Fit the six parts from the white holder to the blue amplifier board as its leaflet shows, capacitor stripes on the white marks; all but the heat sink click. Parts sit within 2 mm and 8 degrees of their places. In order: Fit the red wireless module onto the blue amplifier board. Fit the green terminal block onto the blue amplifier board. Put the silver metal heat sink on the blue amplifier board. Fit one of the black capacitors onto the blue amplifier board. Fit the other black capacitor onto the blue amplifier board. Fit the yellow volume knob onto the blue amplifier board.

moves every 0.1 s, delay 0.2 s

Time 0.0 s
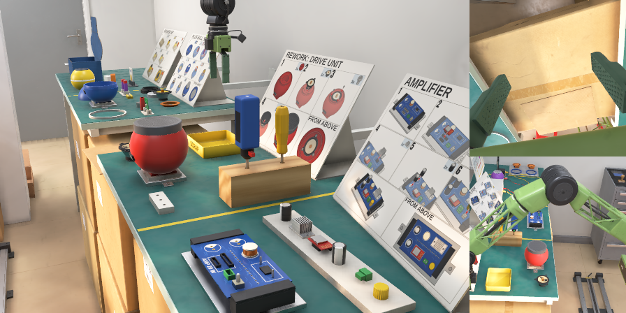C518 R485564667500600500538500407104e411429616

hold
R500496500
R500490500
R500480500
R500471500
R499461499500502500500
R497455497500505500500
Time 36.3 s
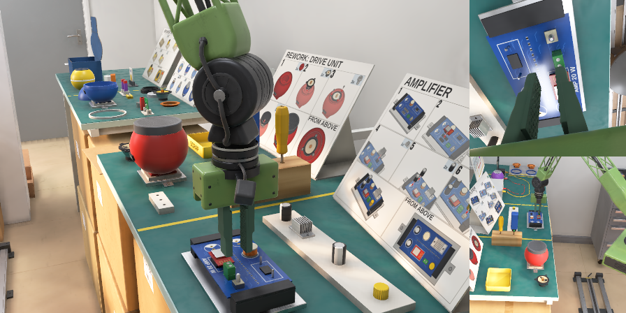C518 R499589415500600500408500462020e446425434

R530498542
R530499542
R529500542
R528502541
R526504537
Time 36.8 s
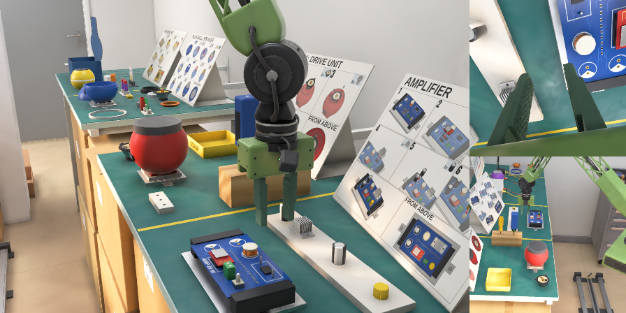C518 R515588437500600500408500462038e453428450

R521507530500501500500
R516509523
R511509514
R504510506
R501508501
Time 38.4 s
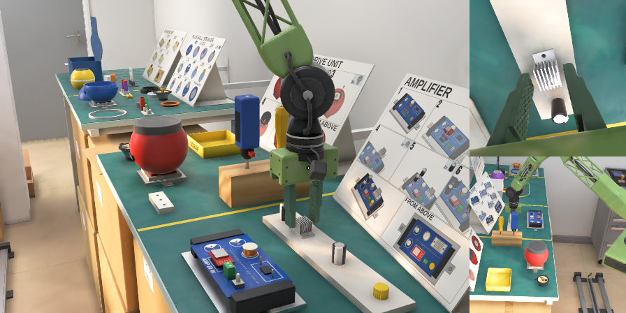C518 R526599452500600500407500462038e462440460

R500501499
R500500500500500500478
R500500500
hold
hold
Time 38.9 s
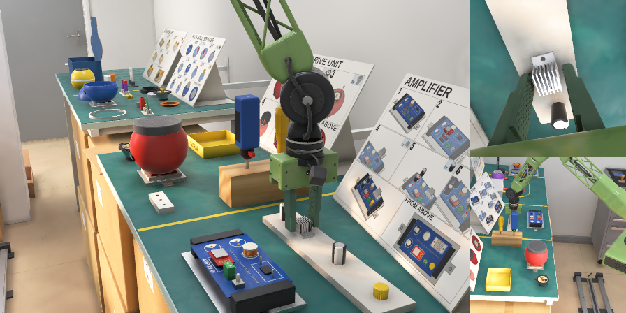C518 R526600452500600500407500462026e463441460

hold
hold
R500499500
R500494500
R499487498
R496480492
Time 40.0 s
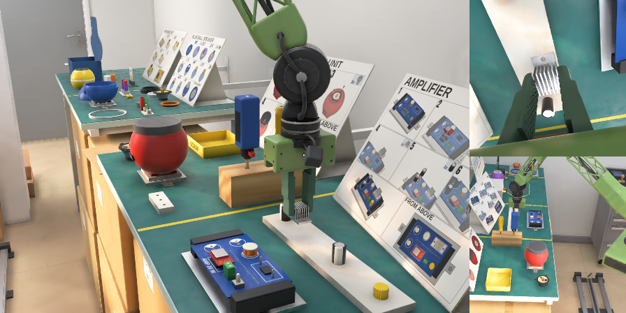C518 R521589441500600500407500462025e455431453

R482494459500500500500
R482497459
R484500462
R485502466
R489505474
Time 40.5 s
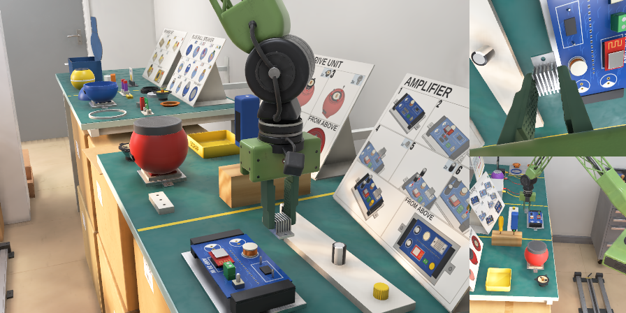C518 R511586420500600500407500462025e449427438

R492507481
R496509490
R499509497
R500506501
R500503501
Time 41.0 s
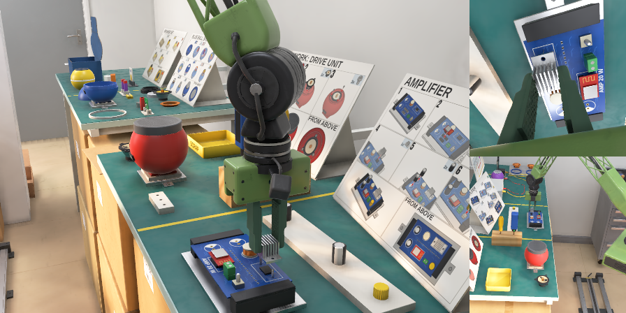C518 R507589411500600500407500462025e448429432

hold
hold
R500502500
R500504500500499500500
R500505500
R500505500
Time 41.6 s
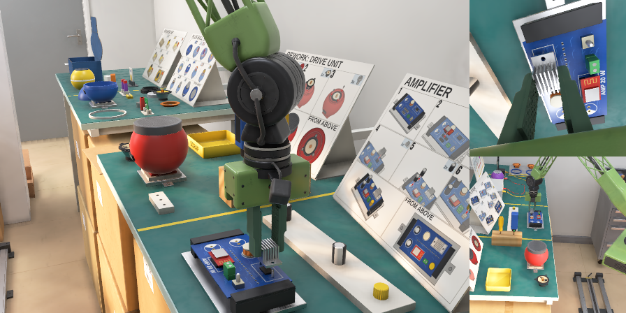C518 R507591411500600500407500462025e449430432

R500505500
R500505500
R500504500
R500504500
R501504500
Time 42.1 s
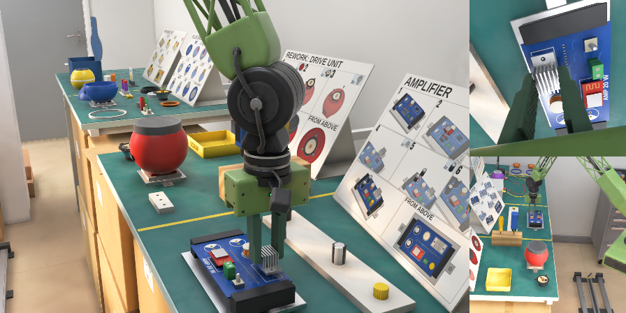C518 R507594411500600500408500462025e450432431

R500503500
R500501500
hold
hold
R500501500500500500510
R500501500500500500509
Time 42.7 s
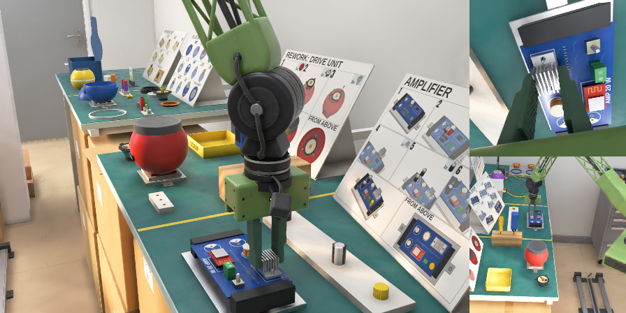C518 R507595411500600500408500462025e451433431

hold
hold
R500496500
R500490500
R502481501500498500500
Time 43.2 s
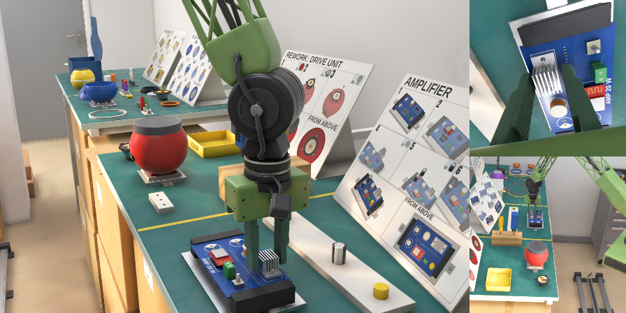C518 R507595411500600500408500462034e450432431

R506473503500494500500
R513472507500487500500
R521479511500477500500
R526487513500470500500
R525493512500469500500
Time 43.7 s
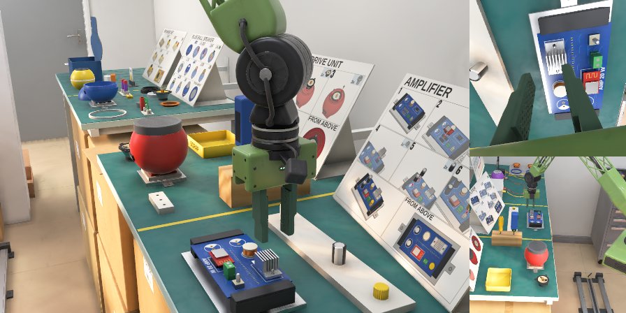C518 R512582414500600500417500444034e447426436

R523496511500469500500
R522498511500468500500
R523501511500468500500
R524504511500469500500
R525508512500471500500
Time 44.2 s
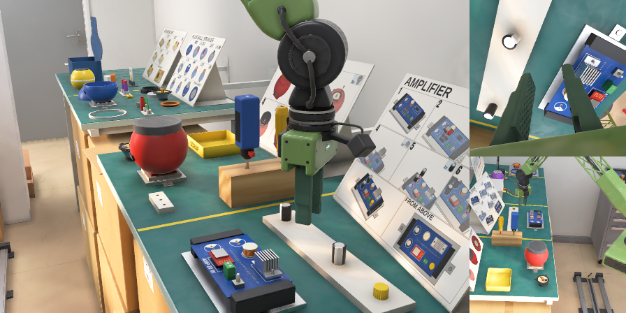C518 R526580420500600500464500407034e452430441

R525513513500474500500
R519518510500481500500
R511521505500490500500
R505519502500496499500
R501514501
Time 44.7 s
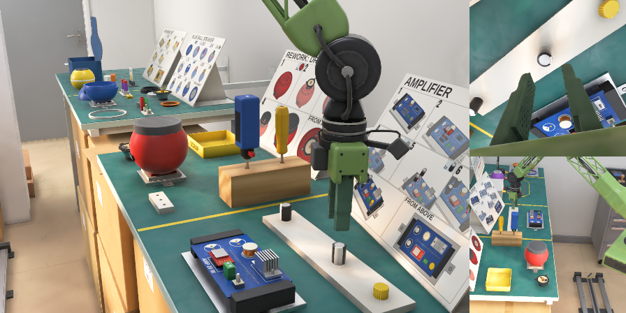C518 R536588425499600500504500400034e460441444

R500509501
R500505500
hold
hold
hold
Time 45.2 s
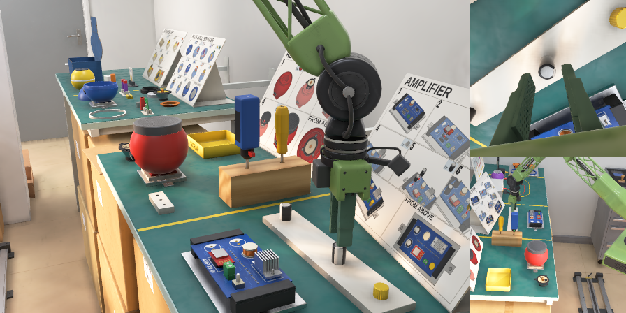C518 R537592425500600500504500400034e461444444

R500506501
R500511501
R500513500
R500511500
R500509500
R500507500
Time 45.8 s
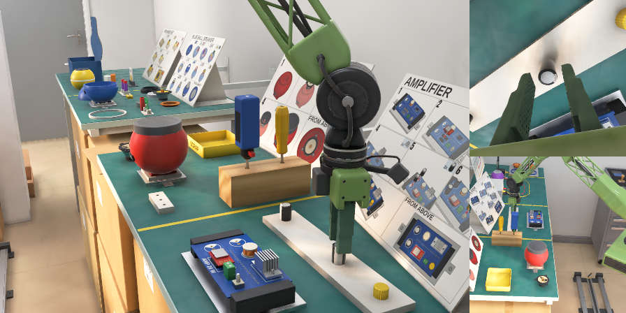C518 R537597425500600500504500400034e463447443

R500504500
R500502500500500500478
hold
hold
hold
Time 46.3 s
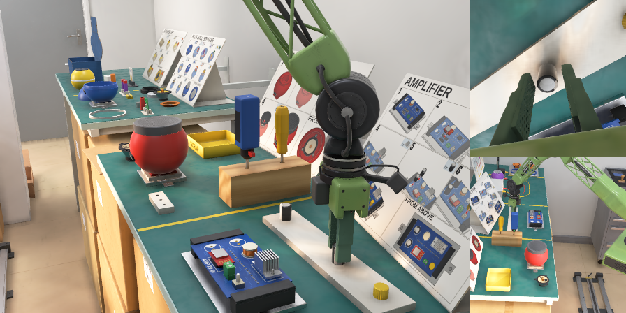C518 R537599425500600500504500400028e464448443

hold
hold
R499498500
R499493500
R499486500500502500500
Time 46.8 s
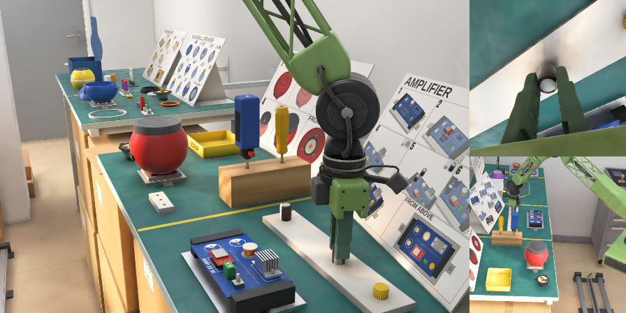C518 R537599425500600500504500400020e464448443

R493481501500509500500
R486479503500517500500
R482482504500525500500
R481489504501531501500
R482493503501533501500
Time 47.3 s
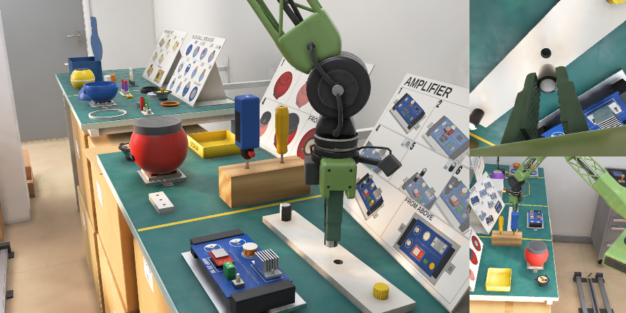C518 R532590427501600499481500402020e459439444

R483495502500533500500
R484496503500533500500
R485497503500533500500
R486497503500533501500
R486497503500533501500
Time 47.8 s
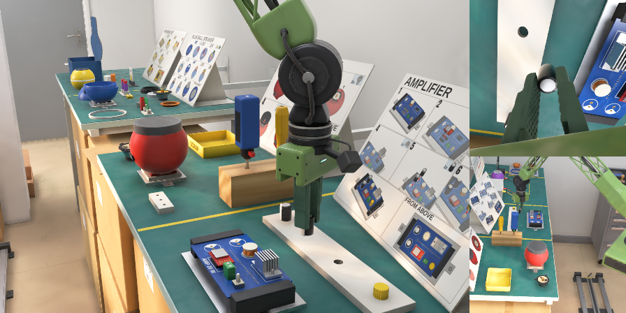C518 R523588428500600500427500432020e454432445

R486498503500533500500
R486499502500533500500
R486499502500533500500
R486499503500533500500
R485499503500533500500
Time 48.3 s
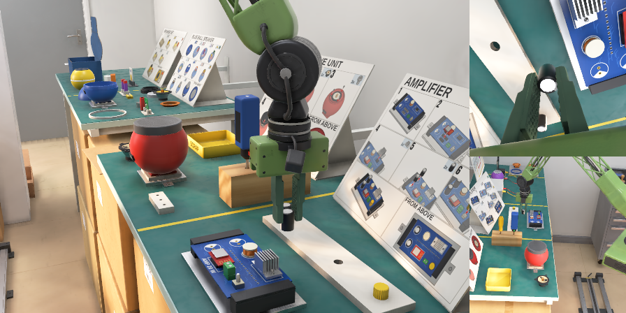C518 R515587430500600500401500488020e451428445

R484499503500533500500
R483500503500533500500
R482500503500532501500
R481501503500530501500
R480502504500526500500
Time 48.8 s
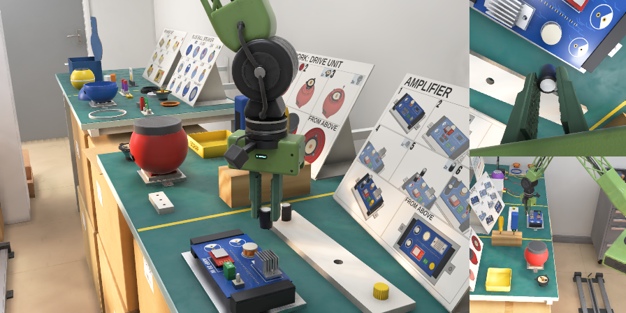C518 R506586432500600500412500548020e449424446

R479504504500520500500
R481506504500514500500
R489508502500507500500
R496509501
R500507500
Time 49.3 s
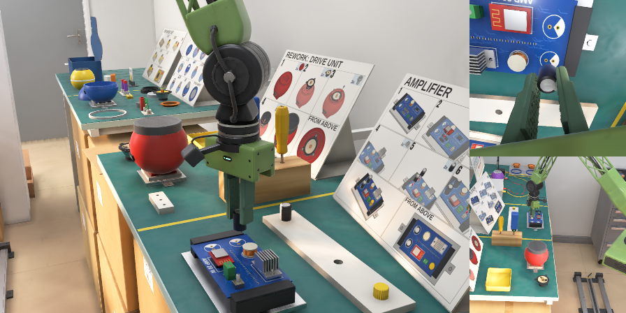C518 R497589434500600500433500574020e447422446

R500504500500500500500
hold
hold
hold
R501502500
R501504500500501500500
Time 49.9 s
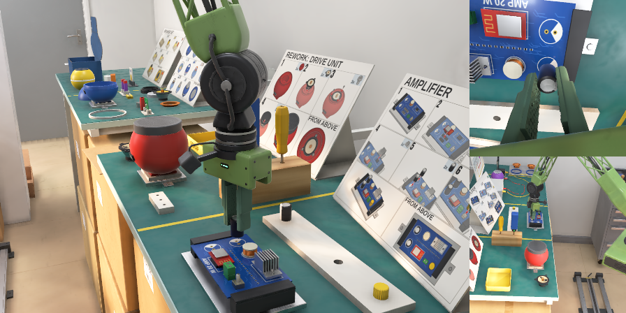C518 R497591434500600500433500574020e448423446

R501505500
R500505500
R500505500
R500506500
R500506500
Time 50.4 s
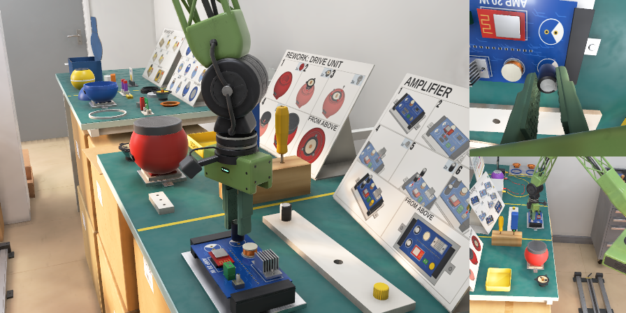C518 R497593434500600500434500575020e449425446

R500506500
R500507500
R500508500
R500508500
R500508500
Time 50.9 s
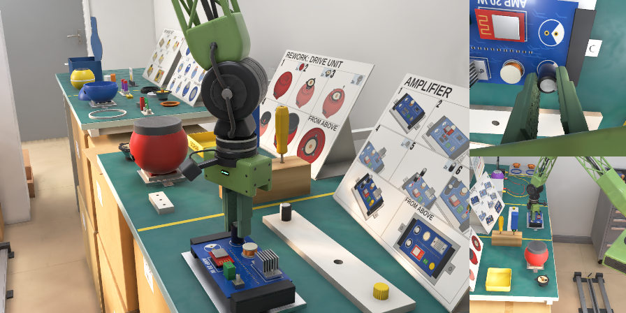C518 R497594434500600500433500575020e450426445

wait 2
R500505500
R500502500
R500501500
R500499500
hold
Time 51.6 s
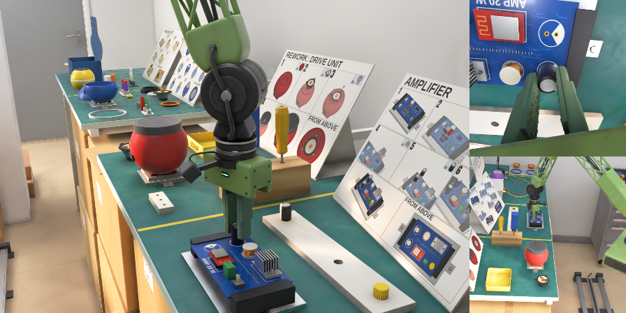C518 R497595434500600500433500575020e450426445

hold
R500499500500500500510
hold
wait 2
R501497500
R500491500
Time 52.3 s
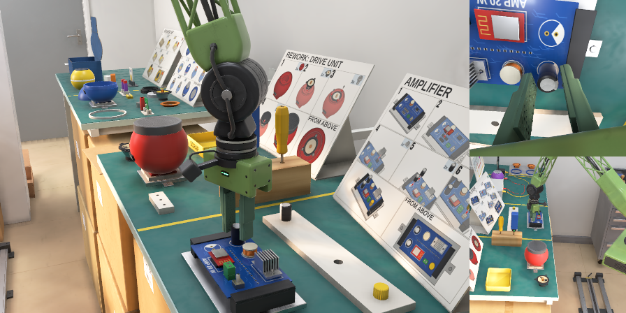C518 R497594434500600500433500575030e450426445

R503485504500499500500
R508481512500496500500
R514483521500489500503
R519488529500480500500
R522494531500474500500
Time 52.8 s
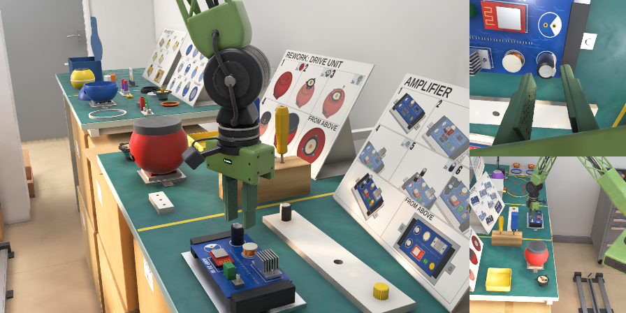C518 R499587437500600500430500571031e447421450

R522497531500471500500
R520499529500471500500
R520501529500471500500
R521504529500473500500
R520506529500477500500
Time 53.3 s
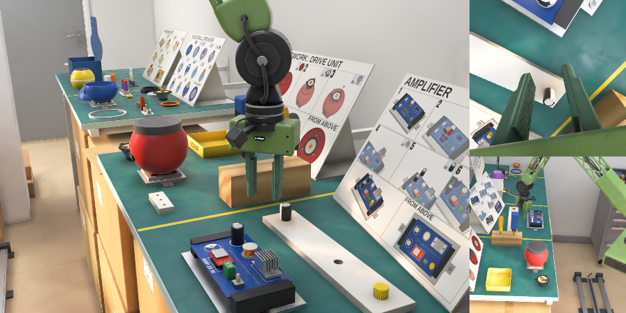C518 R511585453500600500404500529033e451424462

R517509525500484500500
R512513517500491500500
R507513509
R502511503
R500508501
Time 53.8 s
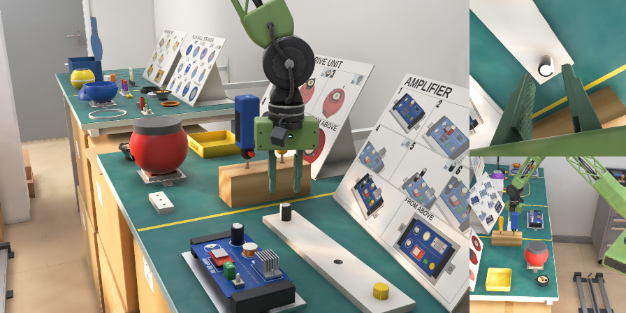C518 R520589466499600499400499497033e457430470

R500504500
hold
hold
R500506500
R500511500
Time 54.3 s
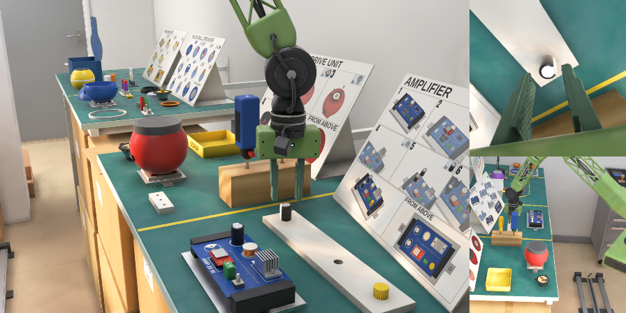C518 R520592466500600499400500497033e458432470

R500513500
R500512500
R500510500
R500507500
R500503500
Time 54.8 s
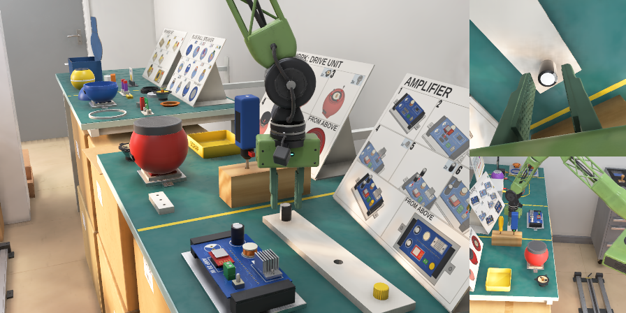C518 R520598466500600500400500497033e461436470

R500501500501500499478
hold
R500500500500500500500
hold
hold
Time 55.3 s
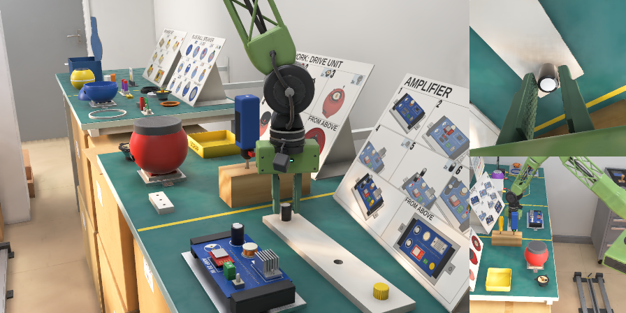C518 R520599466500600500400500497021e461437470

hold
R500499500
R500493500
R499485499
R495476495500503500500
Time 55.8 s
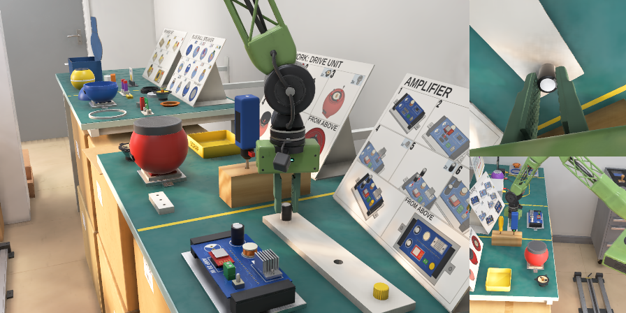C518 R520598466500600500400500497020e461436470

R490471489500508500500
R481472479500518500500
R475478471500527501500
R473485470500532501500
R475491471500533500500
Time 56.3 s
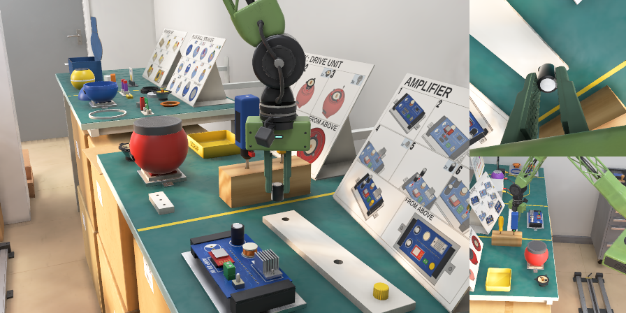C518 R513585458500600500403500523020e451424464

R476494473500533500500
R476497473500533501500
R475499471500533501500
R473501470500532500500
R472505469500528500500
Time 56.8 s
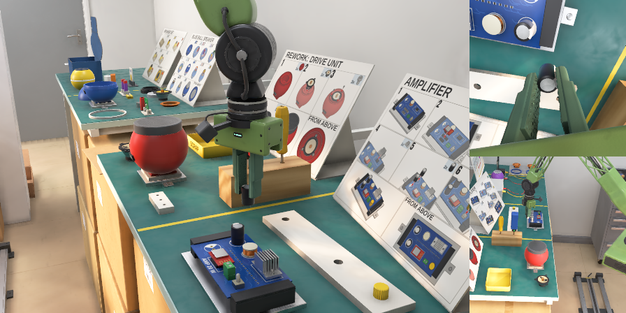C518 R499582443500600500435500576020e445417453

R474510471500522500500
R481514478499513500500
R489516487499506501500
R495515495
R499511498500500500500
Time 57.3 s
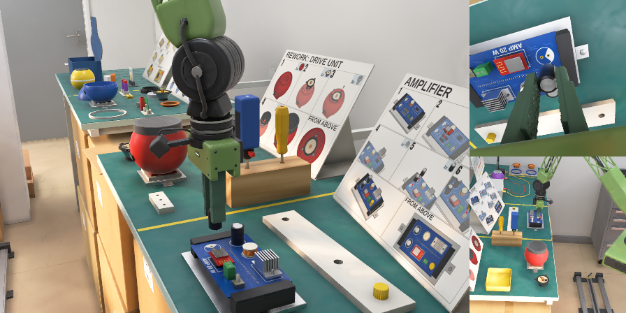C518 R487588430500600500464500593020e443418443

R500506500
R500503500
hold
hold
hold
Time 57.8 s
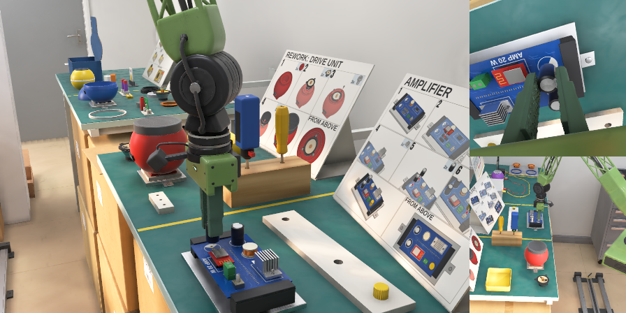C518 R486591430500600500464500593020e445420442

hold
R500502500
R500504500
R500506500
R500505500
R500505500
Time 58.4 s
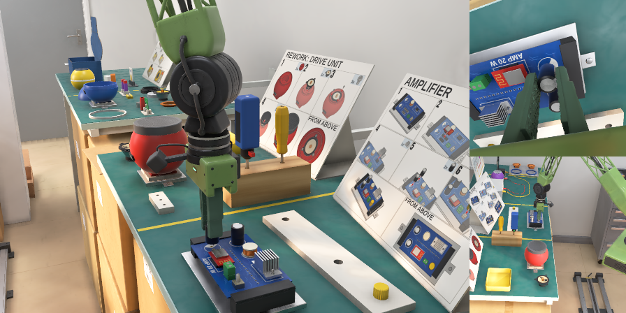C518 R486592430500600500464500593020e446422441

R500506500
R500506500
R500506500
R500506500
R500507500
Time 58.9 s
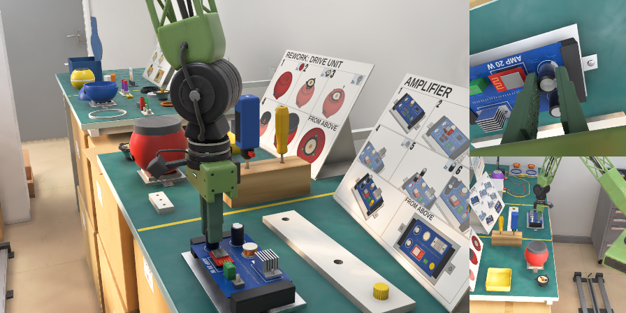C518 R486594430500600500464500593020e446423441

R500507500
R500507500
hold
hold
R500505500
R500503500
R500501500
R500499500
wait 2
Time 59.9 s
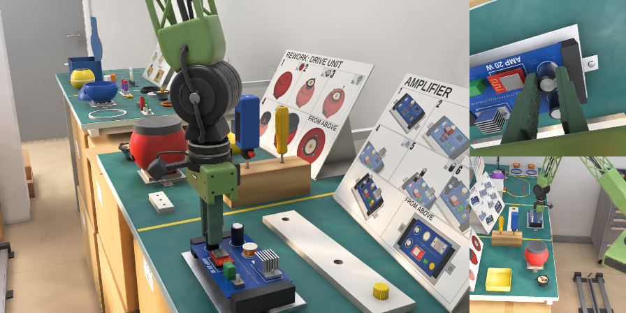C518 R486594430500600500464500593020e447423441

R500499500500500500510
hold
hold
hold
R501497500
R500490500
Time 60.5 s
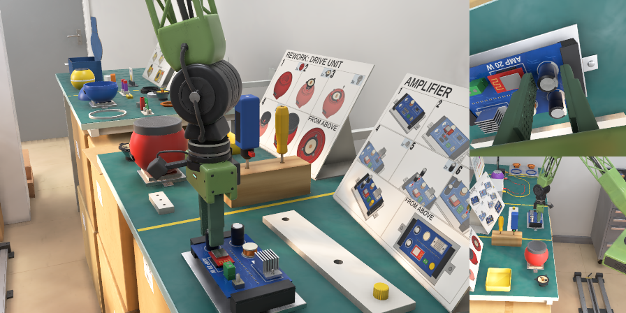C518 R486594430500600500464500593030e446423441

R503480499
R509472496500499500500
R521472491500496500503
R535478484500492500500
R544486480500488500500
